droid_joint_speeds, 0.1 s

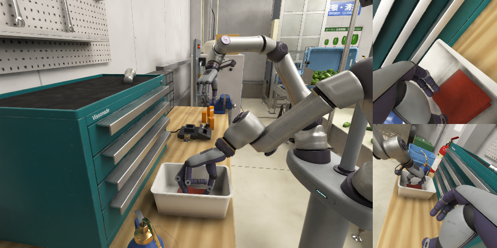R joints -9 21 73 14 62 -42, 532 -186 244, -6 16 -99, 70 71 7, 45, tips 16 21 137, 25 82 138, 5 82 138, -11 30 88. L joints -8 37 107 -115 25 88, 653 167 55, 17 25 -95, -96 25 -11, 46, tips 16 -20 136, 25 -83 137, 6 -82 138, -11 -30 88. Camera 747 703 464, -12 -94 -33, -99 12 -1

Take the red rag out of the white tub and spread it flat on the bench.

[0.26, 0.02, 0.07, 0.37, 0.29, -0.61, 0.58, 0.000, 0.000, 0.000, 0.000, 0.000, 0.000, 0.000, 0.000, 0.000, 0.000, 0.000, 0.000, 0.13, 0.10, 0.00, -0.38, -0.02, 0.30, 0.56, 0.000, 0.000, 0.000, 0.000, 0.000, 0.000, 0.000, 0.000, 0.000, 0.000, 0.000, 0.000]
